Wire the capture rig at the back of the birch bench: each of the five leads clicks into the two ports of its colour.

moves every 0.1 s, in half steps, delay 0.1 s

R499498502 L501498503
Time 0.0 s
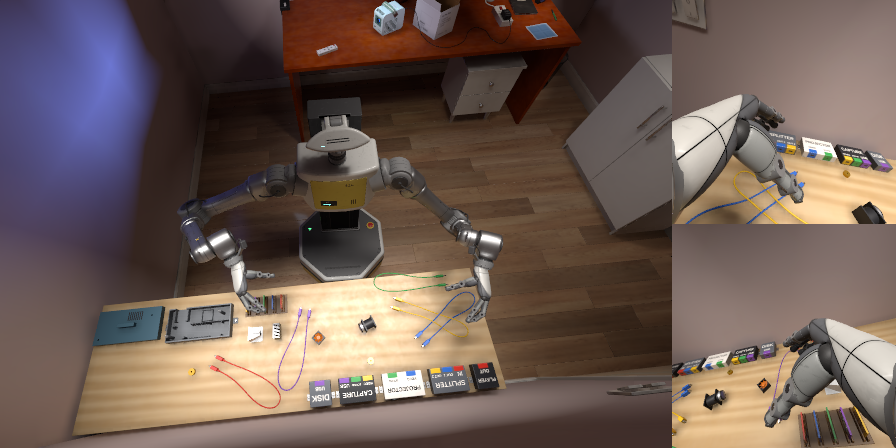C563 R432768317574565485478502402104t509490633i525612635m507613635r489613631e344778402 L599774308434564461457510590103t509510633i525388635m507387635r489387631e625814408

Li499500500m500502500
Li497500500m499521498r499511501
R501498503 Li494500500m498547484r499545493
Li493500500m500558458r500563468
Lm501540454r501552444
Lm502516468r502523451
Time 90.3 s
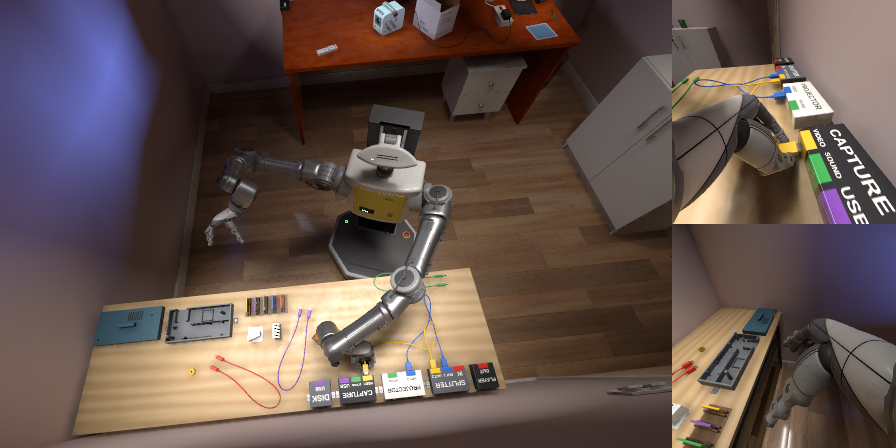C563 R384775368500582443400500500104t509490633i525612635m506613635r489613631e390775470 L519828259514584447402503479007t516466634i517434635m507452568r489454560e555762322

L506498494t503476492i504522492
L503494490t503476492i503523491
Lt503476492
Lt503477492
Lt503477492
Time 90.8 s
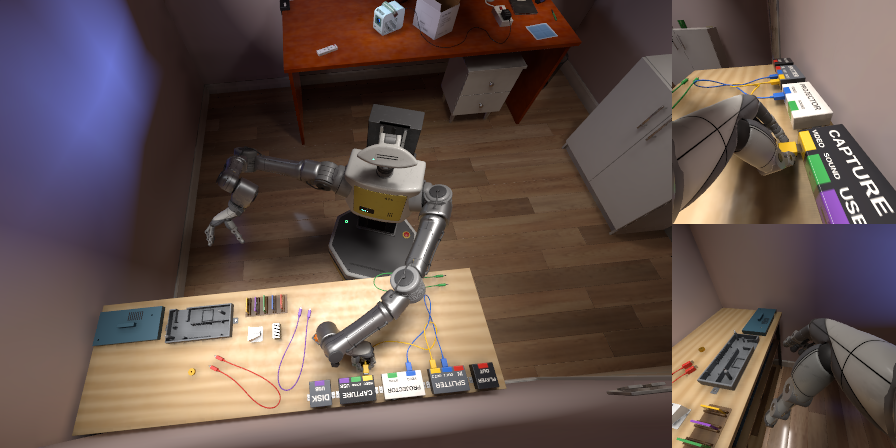C563 R384775368500582443400500500104t509490633i525612635m506613635r489613631e390775470 L519828259514584448402503479006t516465634i517433635m507452568r489454560e555762322

Lt503477492
Lt503477492
Lt503477492
L506500494t503477492
L505500503t503477492
L504500514t503477492
L501498519t503477492
L497496521t502484495i503517494
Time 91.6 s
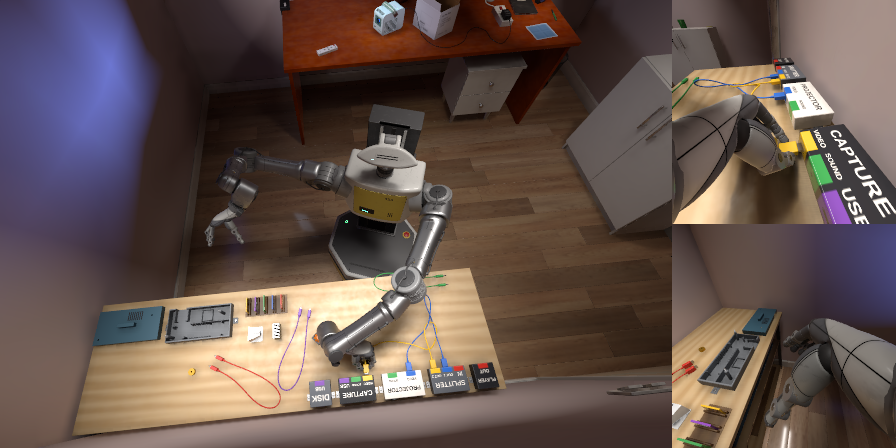C563 R384775367500582443400500500104t509490633i525612635m506613635r489613631e390775470 L519828260514584447402503479006t516465634i517434635m507452568r489454560e556761321

L499494513t501490498i502511497
L502496505
Lt502489497
hold
hold
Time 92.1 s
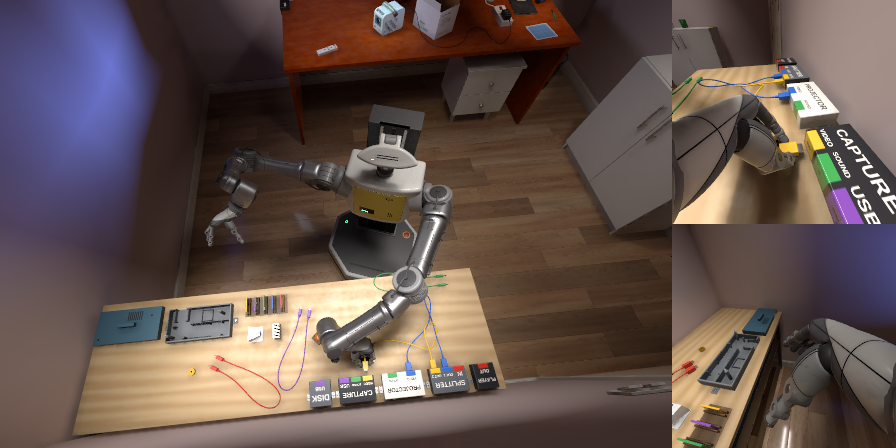C563 R384775368500582443400500500104t509490633i525612635m506613635r489613631e390775470 L519828262514584447402503479007t516466635i517433635m507452568r489454560e557760321

hold
hold
L501496494504496500500
L501496487508494502500
L501498485505496503500
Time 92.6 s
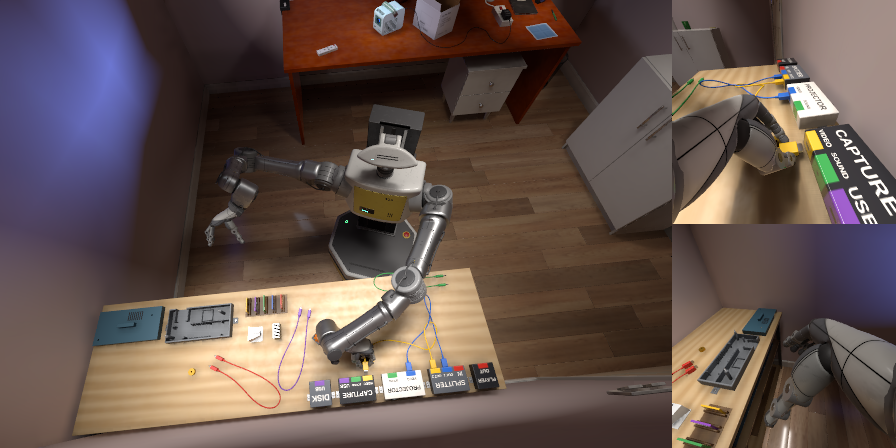C563 R384775368500582443400500500104t509490633i525612635m506613635r489613631e390775470 L519827261515585449403503477007t516466635i517433635m507452568r489454560e556761322

L503498486
L504500493
L505502498
Lt502487496i502514495
L505504498t502484495i502516494
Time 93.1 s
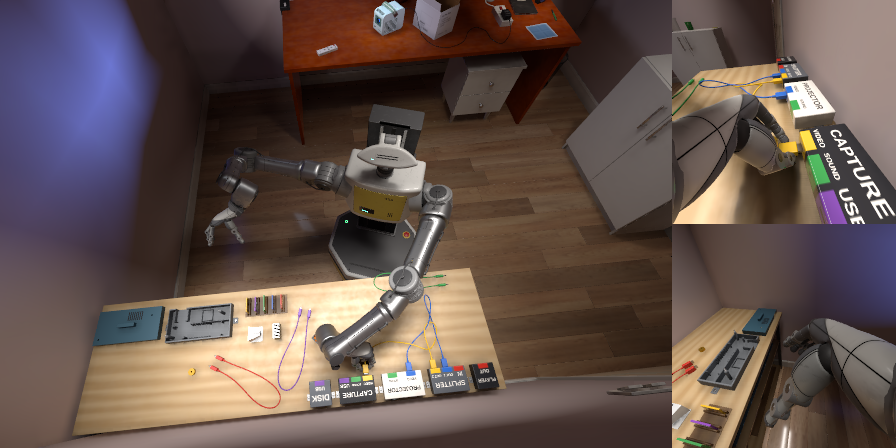C563 R384775368500582443400500500104t509490633i525612635m506613635r489613631e390775470 L519828259514586451403502476007t516466634i517433635m507452568r489454560e554763322

L505504498t503482494i503518493
L506504497t503479493i504520493
L506500494t503477492i504522492
L505496491t503476491i503523491
L503496490t503477492
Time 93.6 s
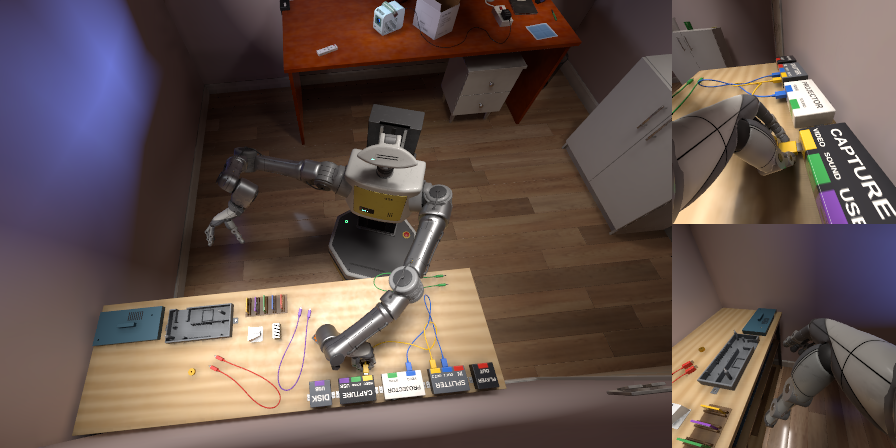C563 R384775368500582443400500500104t509490633i525612635m506613635r489613631e390775470 L519828259514586451403502476006t516465634i518433635m507452568r489454560e554763322

L505498491t503477492
Lt503477492
Lt503477492
Lt503477492
Lt503477492
L506500494t503477492
L505500503t503477492
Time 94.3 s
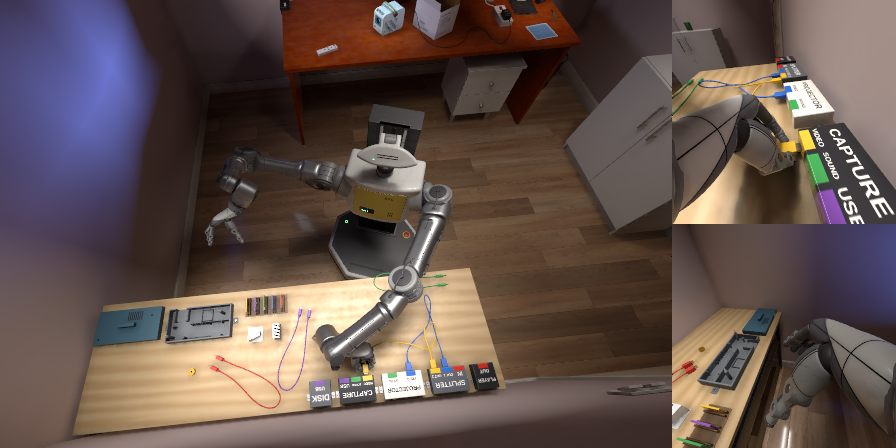C563 R384775368500582443400500500104t509490633i525612635m506613635r489613631e390775470 L519828259514586451403503476006t516465634i517433635m507452568r489454560e553763322

L505500512t503477492
L503498520t503477492
L500496521t502480493i503521492
L499496513t501487497i502514496
L501498507t501490498i502511497
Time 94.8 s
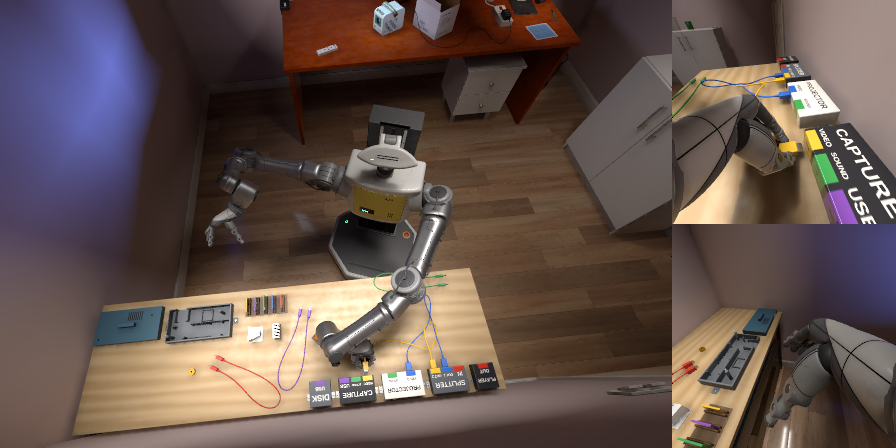C563 R384775368500582443400500500104t509490633i525612635m506613635r489613631e390775470 L519828262514586451403502476006t516465634i517434635m507452568r489454560e555762321

Lt501490497
Lt502489497
hold
hold
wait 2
L504494497504500502500
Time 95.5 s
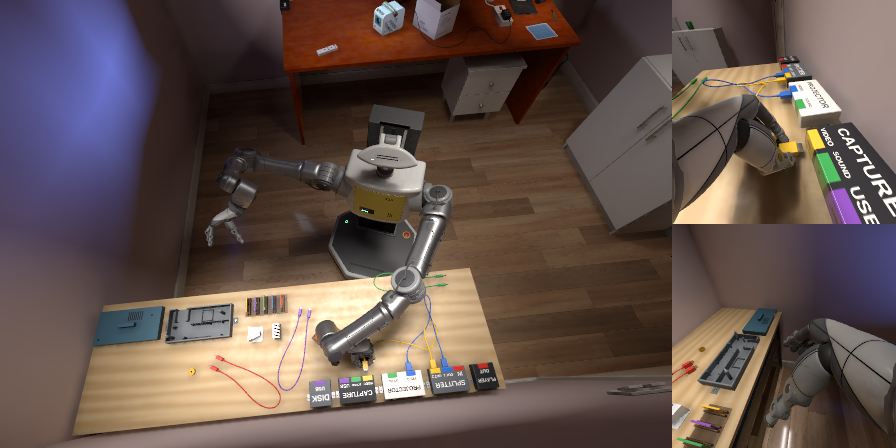C563 R384775368500582443400500500104t509490633i525612635m506613635r489613631e390775470 L519828262514586451403502476007t516466635i517433635m507452567r489454560e555761322

L506490494506500501500
L507492492
L505496491502500501500
L504498489
L504498489
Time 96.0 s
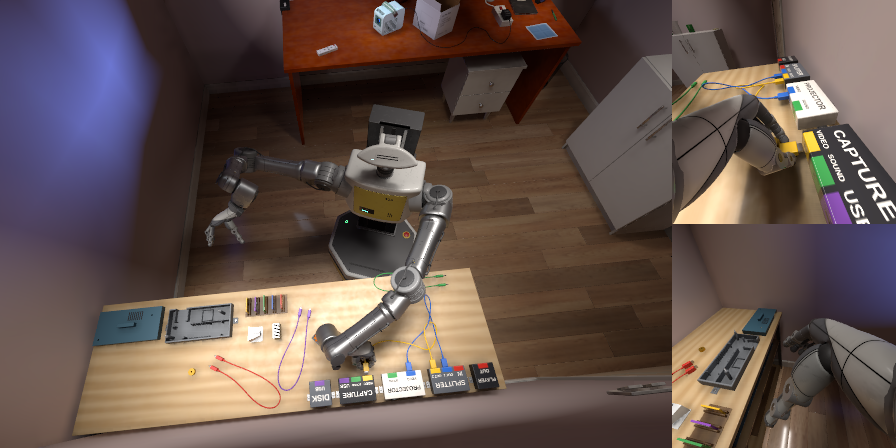C563 R384775368500582443400500500104t509490633i525612635m506613635r489613631e390775470 L519827261514587454403503476007t516466635i517433635m507452567r489454560e555761322

L504500493
L505502496t502487496i502512496
L506504497t502485496i502515495
Lt502483495i502517494
L507502499t502481494i503519493
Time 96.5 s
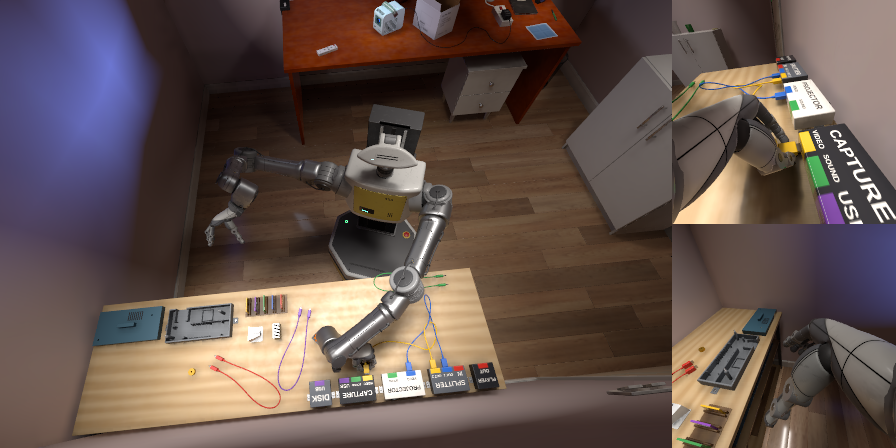C563 R384775368500582443400500500104t509490633i525612635m506613635r489613631e390775470 L520828259514588454403502476007t516466634i517434635m507452567r489454560e554763322

L507502499t503478493i504521492
L505500496t503476491i504523491
L504496493t503475491
L504496493t503476491
Lt503476492
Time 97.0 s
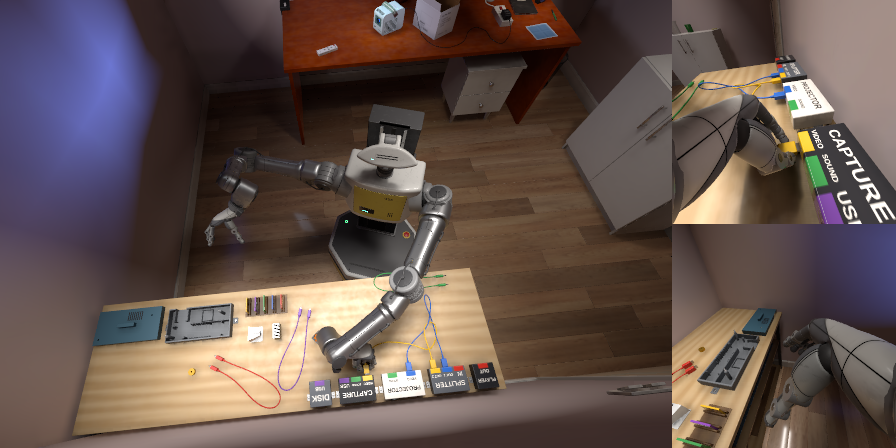C563 R384775368500582443400500500104t509490633i525612635m506613635r489613631e390775470 L520828258513588454403502476006t516465634i517434635m507452567r489454560e554763322

Lt503476492
Lt503476492
Lt503476492
Lt503476491
Lt504471489i505527488
L506500494t506460481i508537480
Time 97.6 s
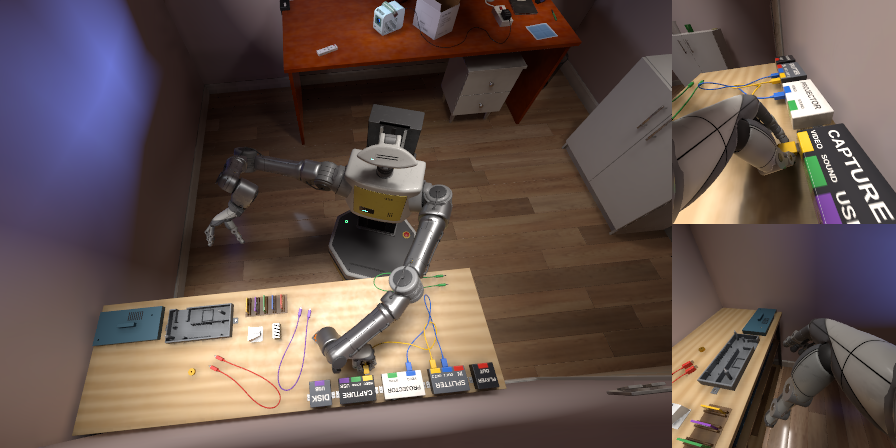C563 R384775368500582443400500500104t509490633i525612635m506613635r489613631e390775470 L520828258513588454403502476006t516466634i517434635m507452567r489454560e554763322

Lt506459480i508538479
L506502489t506459479i508539478
L507502488t506459479
L508502486t506460480
L510502482t506460480
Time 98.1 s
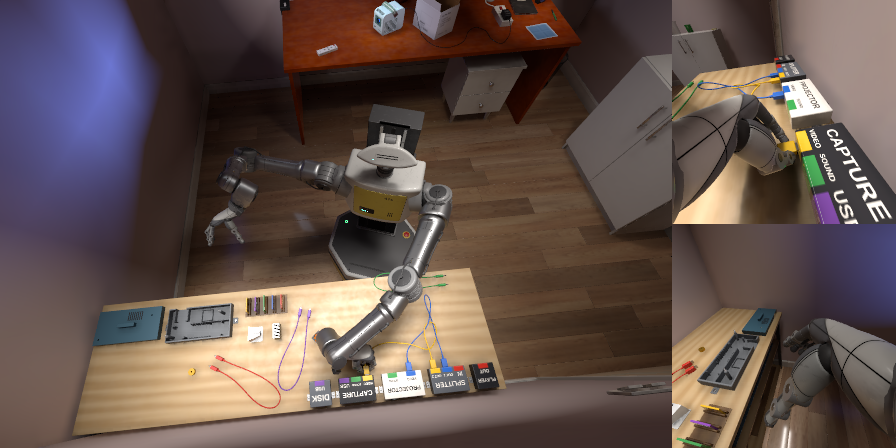C563 R384775368500582443400500500104t509490633i525612635m506613635r489613631e390775470 L519828257513588454403502476005t516464634i517434635m507452567r489454560e553764322

L509502484t506460480
L508504482t505459479i508539479
Lt505459479
L510504482t505460479
Lt505460479
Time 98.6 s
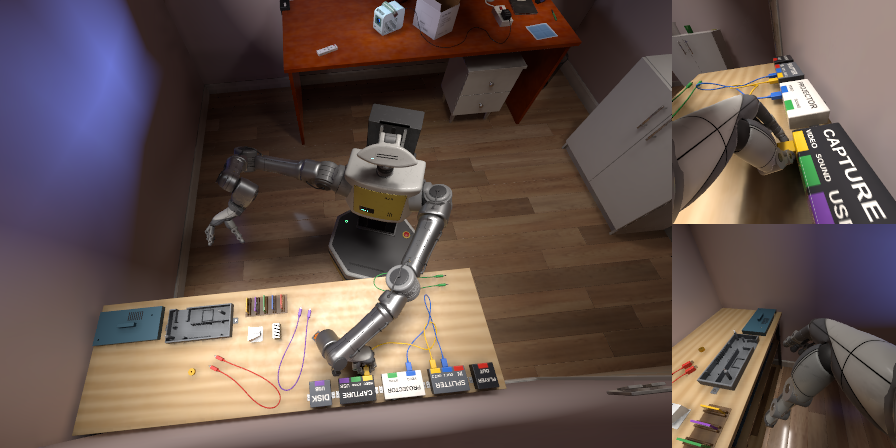C563 R384775368500582443400500500104t509490633i525612635m506613635r489613631e390775470 L519828256514588454403503476004t516463634i517433635m507452568r489454560e552765323

Lt505460479
Lt505460479
Lt505460479
L509502487t505463482i508538481
L510500494t503470487i506531486r500499499
L508498502t502478492i504524491m500499499
L507498504t502483494i503518494
L506498506t501485496i502514496
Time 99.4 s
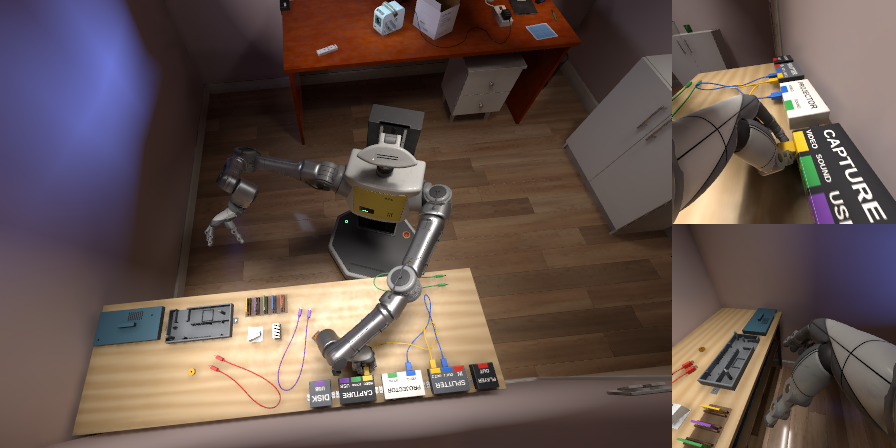C563 R384775368500582443400500500104t509490633i525612635m506613635r489613631e390775470 L520828256513588454403502476005t516464634i517433635m507451567r489453560e553764323

Lt501487497i502511497m500500501
L504498505t501488497i501509498
L504498505t501489497i501507498
Li501506498r500501501
Lt502490497
Li501505499m500501501
Lt501491498m500501502r500500501
hold
Li500504499m500500502r500501502
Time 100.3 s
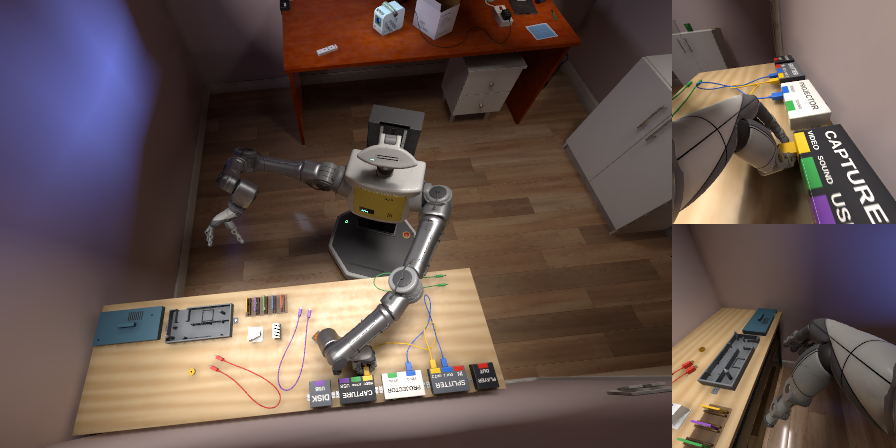C563 R384775368500582443400500500104t509490633i525612635m506613635r489613631e390775470 L520828257513587453403502476007t516467635i517434636m507452569r489454561e554763322

Re495526484 Lt502491498
Re493548462
Re493558455 Lm500500501
Re496556450 Lt502491498
Re498558446 Lr500500501
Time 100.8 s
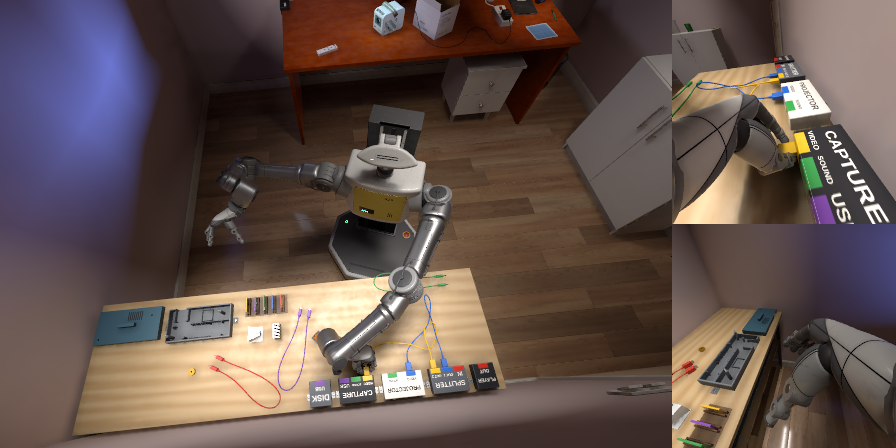C563 R384775368500582443400500500104t509490633i525612635m506613635r489613631e389784464 L520828257514587453403502476007t516467635i517434636m507452570r489455562e554763322

Re500558445
Re503548449
hold
hold
hold
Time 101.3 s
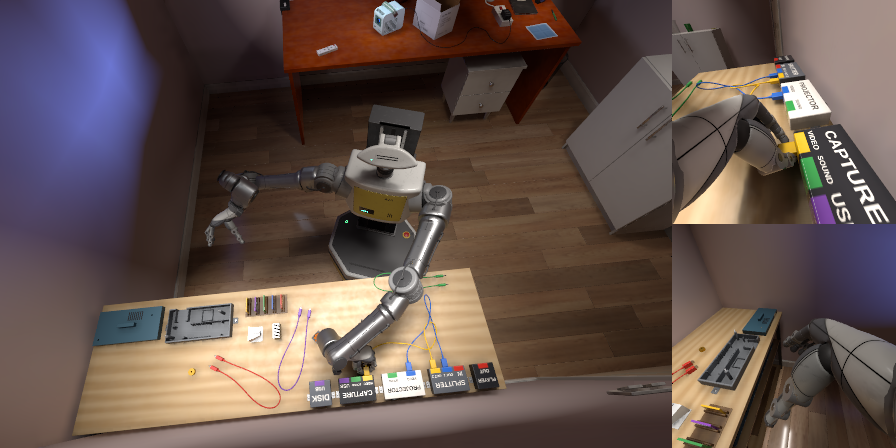C563 R384775368500582443400500500104t509490633i525612635m506613635r489613631e389796452 L520828257514587453403502476007t516467635i517433636m507452571r489455563e554763322

hold
Ri498500500m499486499r500495501
Ri495500500m498458489r499471498
Ri493500500m499441463r499437474
Ri494500499m501453449r501439447
Rm502479460r505468448 Lt503491498
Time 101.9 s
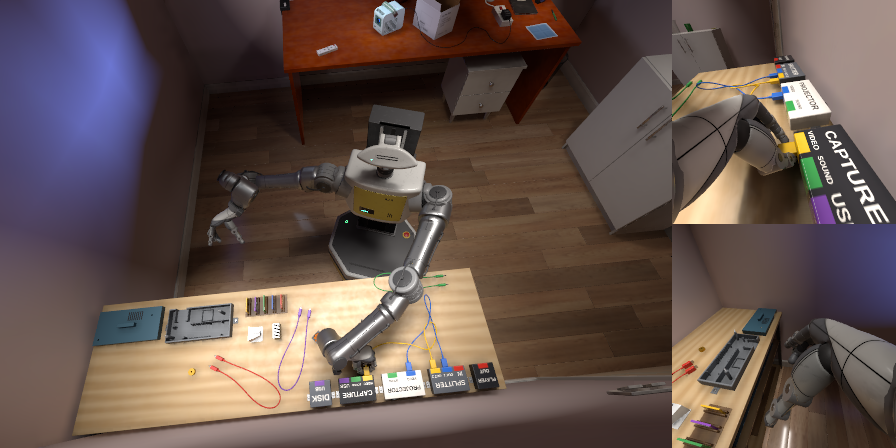C563 R384775368500582443400500500084t509490633i520612635m505568621r484576627e389796452 L520828257514587453403502476007t516467635i517434636m507452571r489455563e554763322

Rm501495481r502494470 Lt503491498
Rr500499491 Lt503491498
Rr500499495 Lt503491498
R510498499t501505501i499500500 Lt502495499i500502499
R526500494502496501500t501508501i499497500e497482505 Lt500499500i500501500
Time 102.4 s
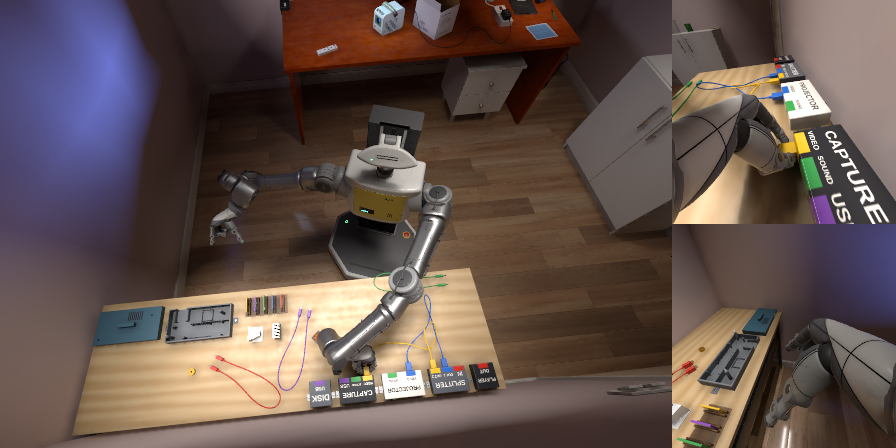C563 R384775368500582443400500500071t509490633i517608636m506547581r490543574e389796452 L520828257514587453403502476007t516467635i517434636m507452571r489455563e554763322

R548500488503492499500t502510501i500494500e493456517 Lt500501500i500499500
R570502481505490498500t501510500i500491500e490424522 L504498502
R588504473506486497500t501509499i500491499e491398520 L504494502t500501500i500499500
R602506467508480498500t502509497i500491496e499364518 L503482504i500498500
R601506469508480498500t502509494i500491493e504370505 L503470506t500504500i500496500
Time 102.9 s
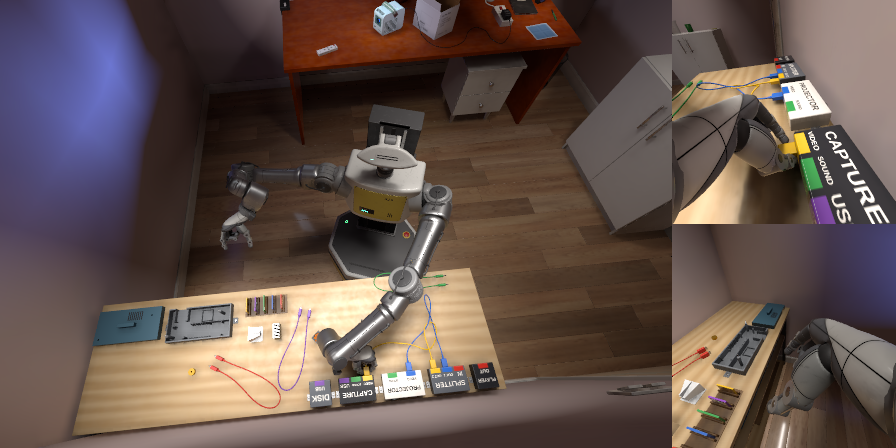C563 R398776363505584446400501493051t511504634i516597636m506547581r489543571e387780456 L520827257514587454403502476010t515469635i517432636m507452571r489455563e554763322

R582504479508482498500t502510491i500491491e508404490 L510464508t499504499i499495500m500501503r500501503
R562502482506484497500t502510491i500491492e509428487 L512464507500502500500t500502499m500502504r500501505
R554502484506486497500t502510494i501490495e512430486 L512464507m500500503r500501506
R556502485506488497500t501508497i501490498e499476456 L518462510500502500500m500500502
R569502479506484497500i501491499e482538408 L533448514498506499500m500500502r500501503e543444496
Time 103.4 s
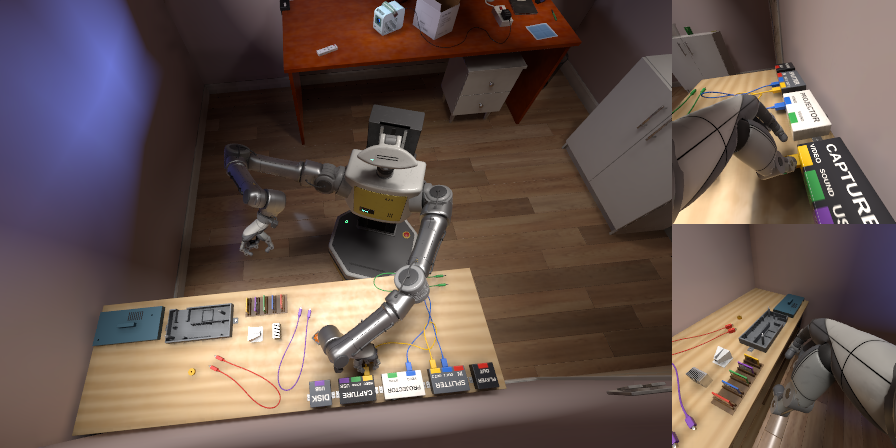C563 R419779357513588454402503479027t515520623i516581624m506547581r489543571e389752455 L522819258513587453403502477015t515472634i516427636m507453574r489456568e558756321

R583506470508478498500t501503500e484548379 L550436516498510499500m499500502e560416499
R595506468512476500500t501503500i501495500e497534364 L573432522499512502500m499500502e577394506
R607504467512474502500t501505500 L597432531499514502500m500500502e602394510
R612506466514472503500i500497500 L614440538500516500500m500500502
R612508463514472503500t501504500 L618452540500520500500m500500502
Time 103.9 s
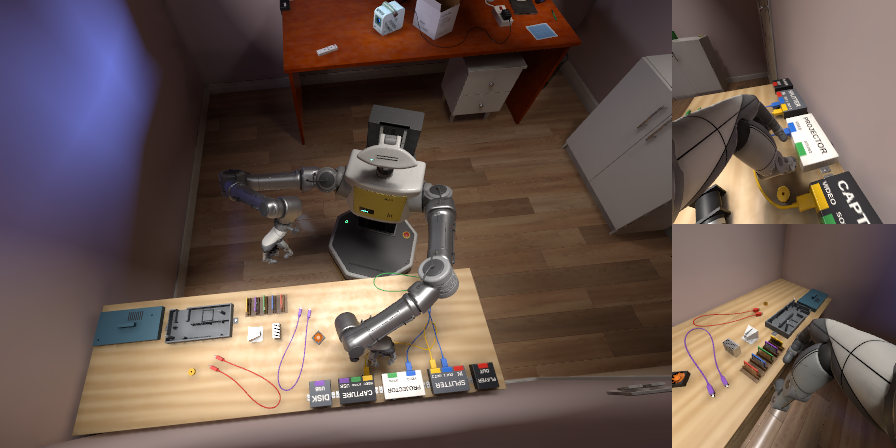C563 R441781350521591465408506461015t516527622i518571624m506546580r489543571e388760423 L537803263508586450401502487015t515472634i516426636m507454577r489457571e577733321

R609508464512472502500t500501500i500498499e548498371 L618460538498520499500m500500502
R610508467512472502500t500504499i501494498m500501498r500501498e554486386 L622466540498520499500m500499502
R610508467512472502500t500500501i500499500m500501500r500501500e561480394 L624468541500522500500
R613508464512474502500t500504499i500497499m500500499r500500499e568478398 L622470540499522502500
R613508464510476503500t500500501i499502501m500500501r500500501e571458413 L622472540497522501500
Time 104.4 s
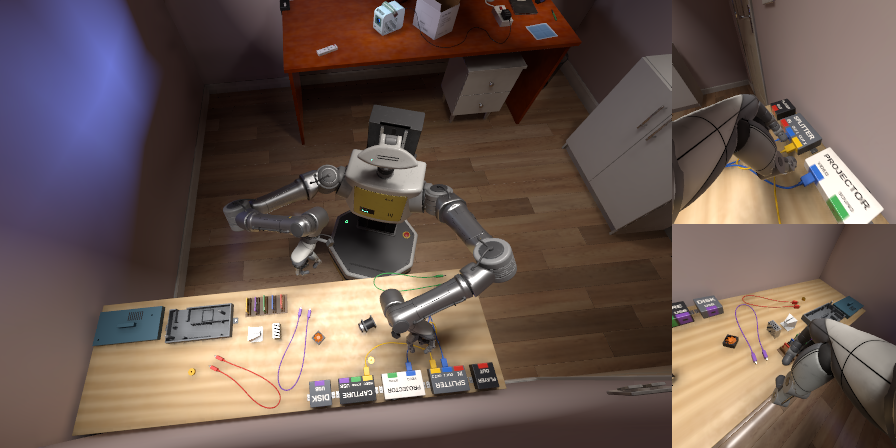C563 R471784341524596484421510440009t517532622i519567623m507547579r489544570e401759388 L568793273498585448400501507016t515472634i516426636m507453580r489457571e615718330

R612510466509476505500e573434430 L622472540498522499500
R603508470507480504500r500500501e570426447 L621470541498522499500e650520589
R588506473506484501500i500501500e566436459 L622470540497522501500e649538603
R569504479504488500500e552450472 L622470540497520501500
R550502484503492499500e539460483 L619470540497520501500
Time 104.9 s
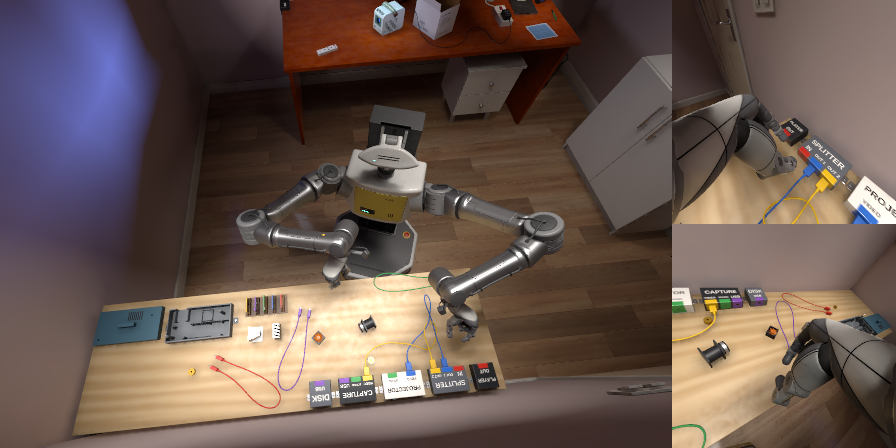C563 R499787332522598497433513426010t517532623i518569624m507547580r489544571e422743369 L600786283485584447404501528016t515472634i516426636m507453580r489457571e656720353

R531502490e526476489 L618472540497520501500
R516500495498498499500 L618472540499518502500
R507498499500498500500 L610472537499514502500
L595476531497512501500
L573480524498508499500
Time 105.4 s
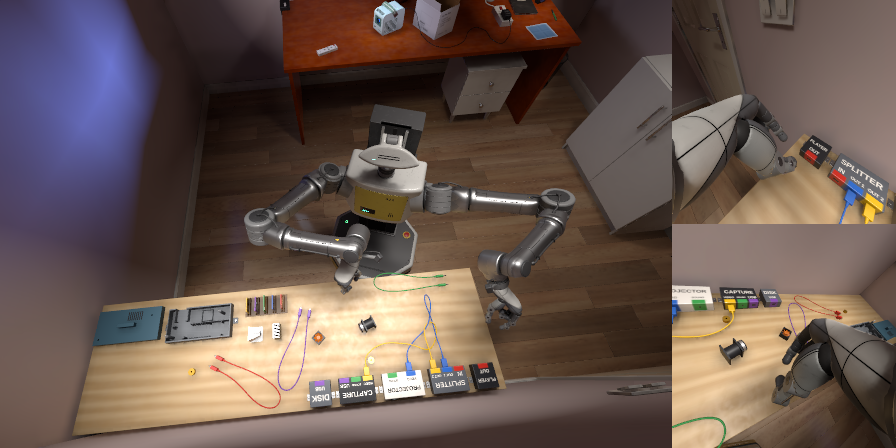C563 R508787330521598500437514424010t517532623i518569624m507547580r489544571e429736366 L632778293474582450411499545016t515472634i516426636m507453580r489457571e685743389

L553486520498506499500
R497500501 L535490515e507532529
L522494510500502500500e502520513
L509496505e502508505
L501496503e502504501
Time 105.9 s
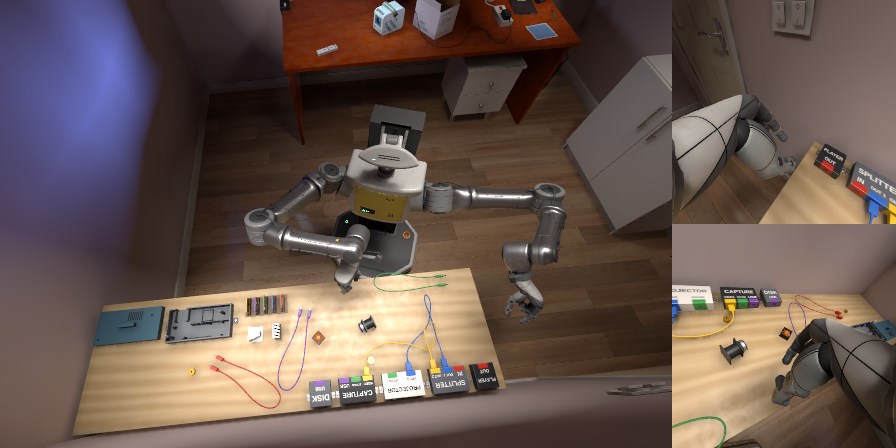C563 R508787329522598500437514424010t517532623i518569624m507547580r489544571e429737366 L645775298472582450413500549016t515472634i516426636m507453580r489457571e689756402

Le501500498
hold
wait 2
L499498502
hold
hold
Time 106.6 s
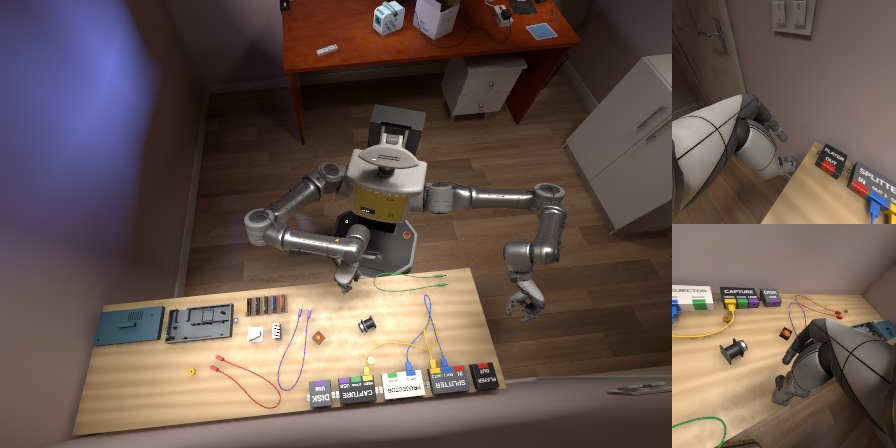C563 R508787329522598500437514424010t517532623i518569624m507547580r489544571e429737366 L646775298471582450413500550016t515472634i516426636m507453580r489457571e689756402

R496498503 L496496503
hold
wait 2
B500500501
B499500506
B498500516
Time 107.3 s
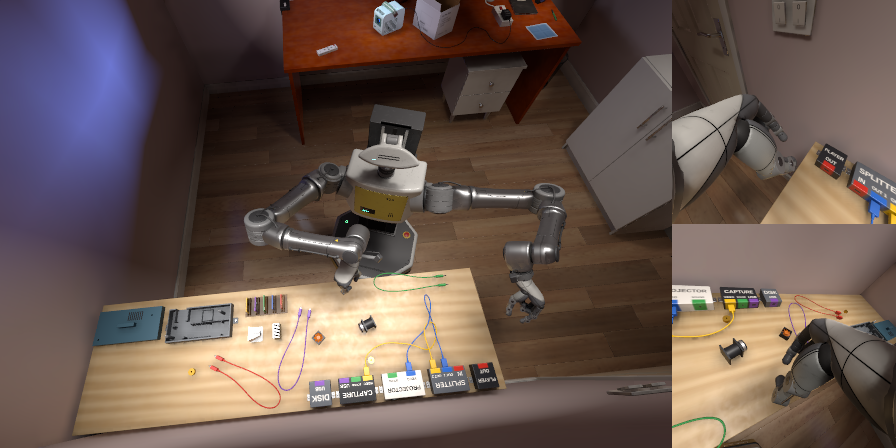C563 R508787329522598500437514424010t517532623i518569624m507547580r489544571e428737366 L646775298471582450413500549016t515472634i516426636m507453580r489457571e689756402

B497500528
R500498504 B496500539
B495500549
B493500558
B492500565
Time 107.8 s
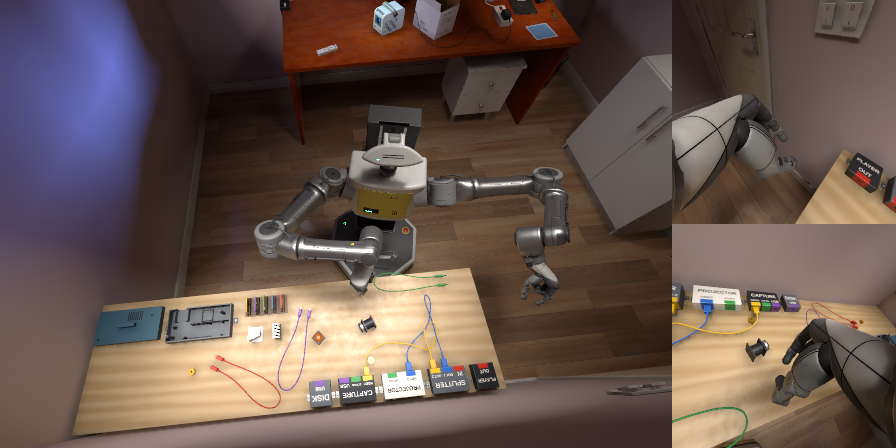C563 R524787328521598503448514416010t517532623i518569624m507547580r489544571e439737355 L665775315479582447407500537016t515472634i516426636m507453580r489457571e694756421

B492500571
B492500575
B491500578
B491500580
B491500580
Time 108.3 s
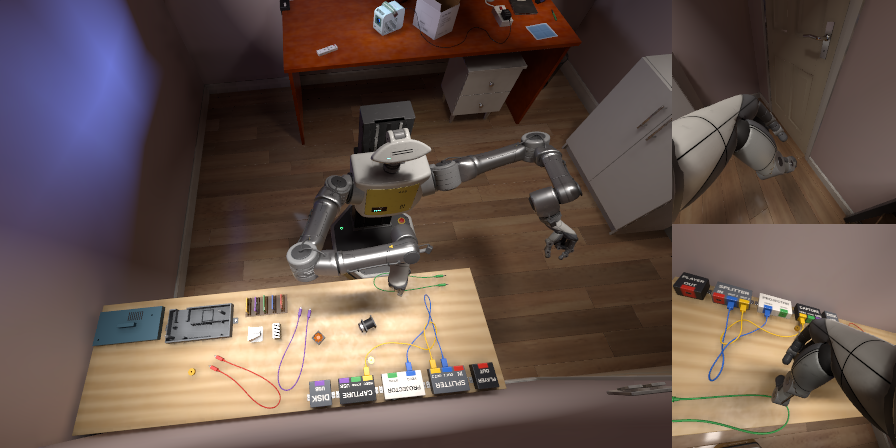C563 R558787331520598509473514405010t517532623i518569624m507547580r489544571e468737334 L697775357494582443401500510016t515472634i516426636m507453580r489457571e696756466

B492500577
B492500572
B492500567
B493500561
B494500552
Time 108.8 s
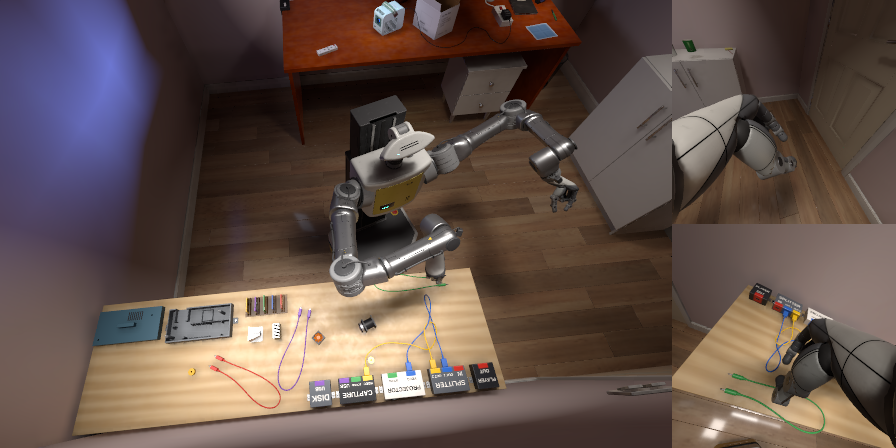C563 R590787343517598514500514401010t517532623i518569624m507547580r489544571e502737322 L716775406509582443401500483016t515472634i516426636m507453580r489457571e685756511

B495500543
B496500532
B498500521
B499500510
hold
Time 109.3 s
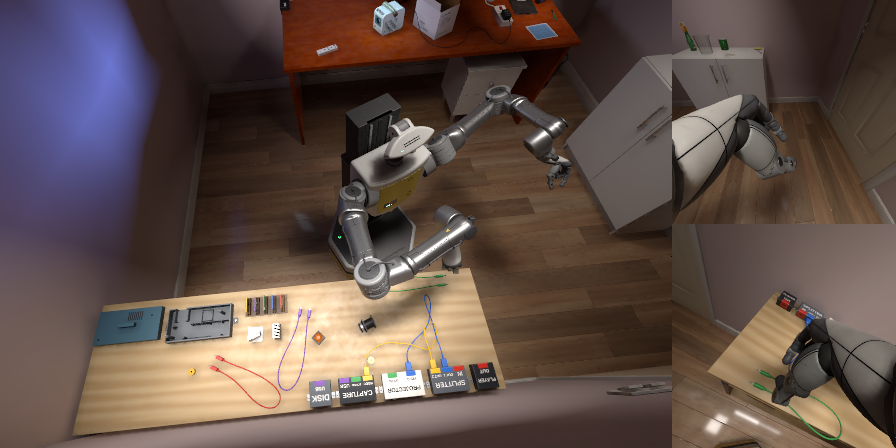C563 R603787352515598516512514402010t517532623i518569624m507547580r489544571e521737319 L720775431516582445404500471016t515472634i516426636m507453580r489457571e675756533

hold
hold
hold
R497516501
R498536499
R499556497500502500500
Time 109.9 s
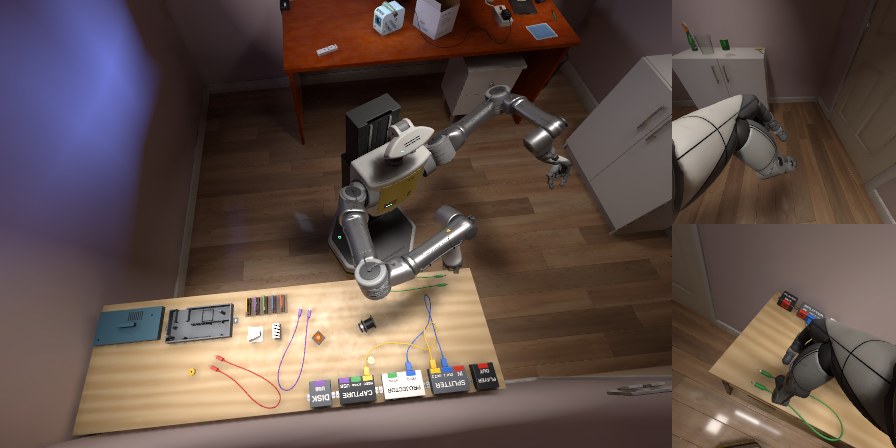C563 R603789352515598516512514402010t517532623i518569624m507547580r489544571e522737319 L720775431517582445404500471016t515472634i516426636m507453580r489457571e674756534

R501572498
R501586498501502498500
R501592498501504498500
R499586497
R499572497498502499500
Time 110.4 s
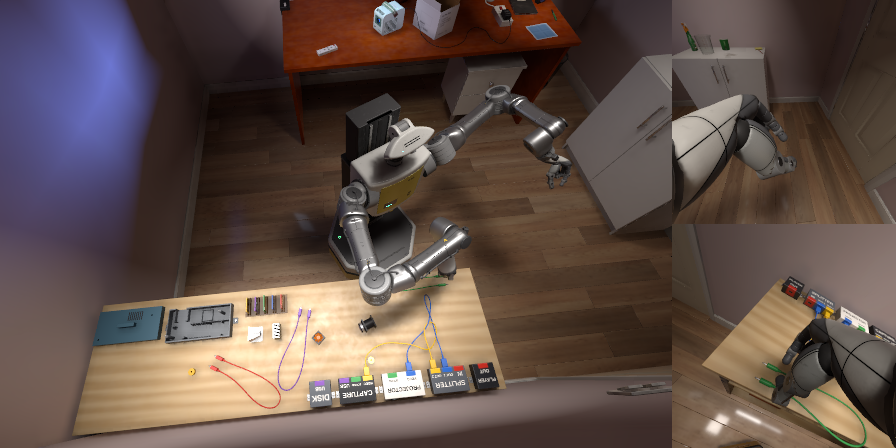C563 R603806351515598516511514402010t517532623i518569624m507547580r489544571e525749316 L720775431516582445404500471016t515472634i516426636m507453580r489457571e675756534

R498554499
R498538499
R498524499
R498512499500502500500
R499504502
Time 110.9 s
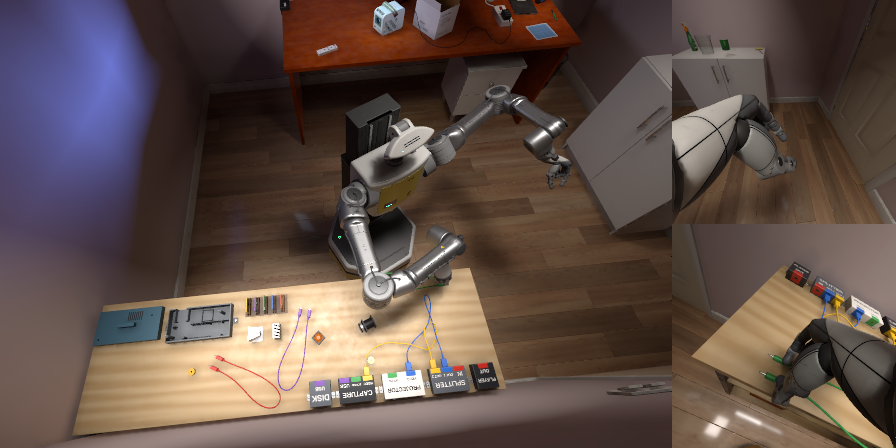C563 R604823351516598515509514401010t517532623i518569624m507547580r489544571e527757315 L720775431516582445404500471016t515472634i516426636m507453580r489457571e675756534

hold
hold
hold
hold
R496508503494500499500
R496520503489502499500
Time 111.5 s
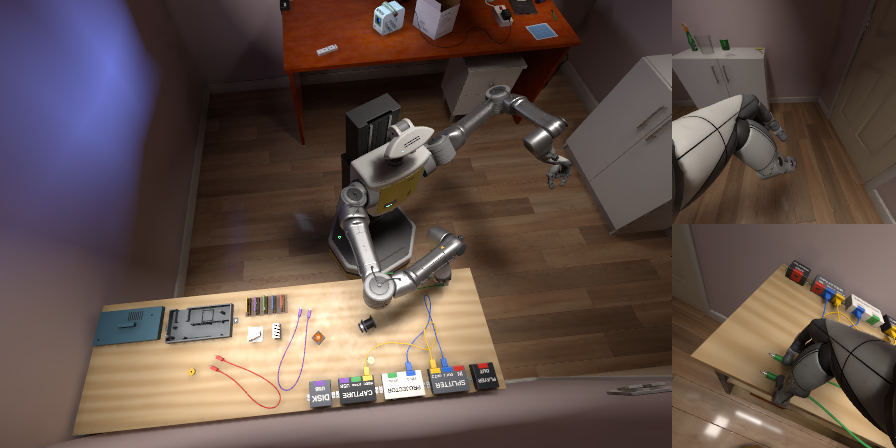C563 R604824351516598515508514401010t517532623i518569624m507547580r489544571e527758315 L720775431516582445404500471016t515472634i516426636m507453580r489457571e675756534

R497528505486502497500
R497532505486502497500
R497528505
R496524503496500500500
R497522501
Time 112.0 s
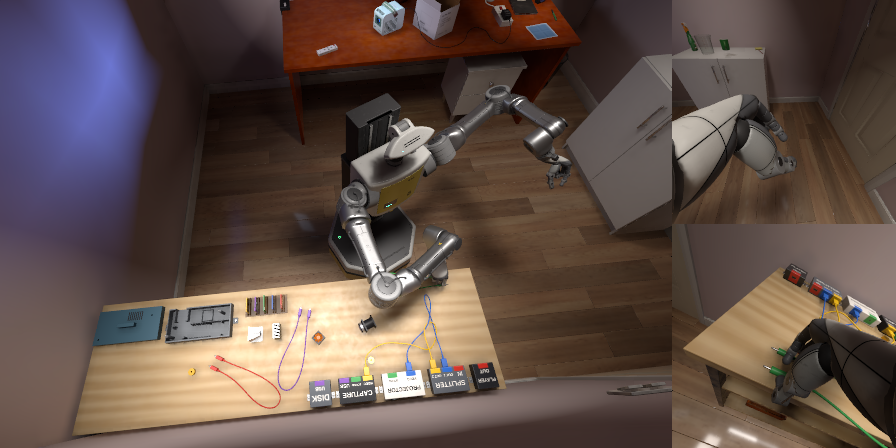C563 R604832351518598505507504400010t517532623i518569624m507547580r489544571e533761316 L720775431516582445404500471016t515472634i516426636m507453580r489457571e675756534

R497518501
R497510501
hold
R498506499
Ri499502501
